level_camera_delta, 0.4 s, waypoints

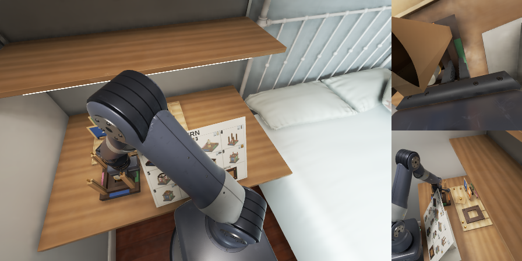R -281 692 276, 0 100 1, 97 0 23, 13. Base. Camera 735, 0 80 60, 100 0 0

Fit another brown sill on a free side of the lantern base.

R500503500500499500511 B500500500
